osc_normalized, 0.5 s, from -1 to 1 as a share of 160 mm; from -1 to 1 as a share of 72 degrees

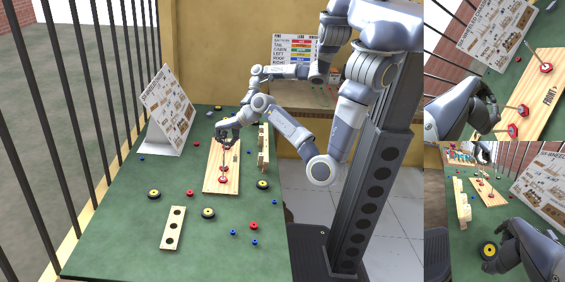R 344 -365 35, -28 31 -91, 70 71 3, 47, tips 15 4 125, 15 89 125, 6 44 74, -10 40 66, -22 39 60. L 473 54 126, 17 17 -97, -91 40 -9, 0, tips 18 -36 106, 19 -52 108, 6 -45 62, -10 -43 56, -22 -42 50. Base. Camera 424 1051 776, 8 -84 -53, -99 -10 1

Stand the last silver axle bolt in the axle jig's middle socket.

[0.000, 0.000, 0.000, 0.000, 0.000, 0.000, 0.02, 0.000, 0.000, 0.000, 0.000, 0.000, 0.000, 0.000, 0.000, 0.000, 0.000, 0.000, 0.000, 0.000, 0.000, 0.000, 0.003, 0.005, -0.022, 0.000, 0.000, 0.000, 1.00, 0.000, 0.000, 0.000, 0.000, 0.000, 0.000, 0.000, 0.000, 0.000, 0.000, 0.000, 0.000, 0.000, 0.000, 0.000, 0.000, 0.000, 0.000]
